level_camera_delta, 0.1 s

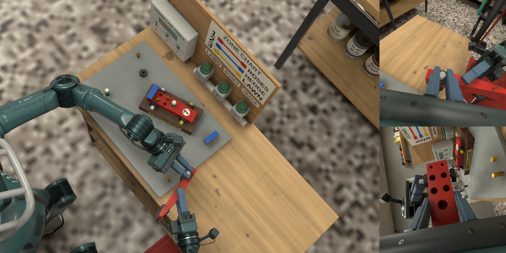R 124 1250 229, -20 3 98, -2 100 -4, 44. L 142 1204 286, 69 57 -44, -53 -1 -85, 12. Base. Camera 1420, 12 94 33, 99 -12 0

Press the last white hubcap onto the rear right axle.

R500497501504500499490 L500496500501500502488 B500500500
